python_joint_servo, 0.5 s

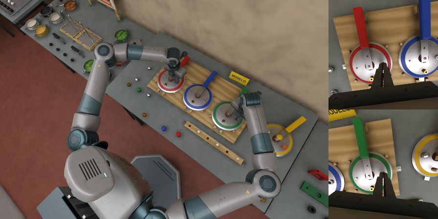R joints 89 32 -87 79 -92 92 -120, 704 -213 915, 2 0 -100, -22 -98 -1, 5. L joints 103 34 -109 88 -79 78 -124, 667 215 915, 2 0 -100, 9 -100 0, 4. Torso joints 642. Base. Camera 254 -238 1961, 19 34 -92, 68 -72 -12
right.servo_j([1.561, 0.557, -1.516, 1.384, -1.601, 1.605, -2.099])
right.gripper.move(0.005)
left.servo_j([1.799, 0.594, -1.910, 1.538, -1.380, 1.362, -2.161])
left.gripper.move(0.004)
torso.move(0.642)
base.move(0.000, 0.000, 0.000)

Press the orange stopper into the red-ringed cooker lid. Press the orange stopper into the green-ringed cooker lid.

right.servo_j([1.602, 0.565, -1.501, 1.400, -1.563, 1.658, -2.091])
right.gripper.move(0.007)
left.servo_j([1.841, 0.605, -1.890, 1.561, -1.350, 1.410, -2.144])
left.gripper.move(0.007)
torso.move(0.638)
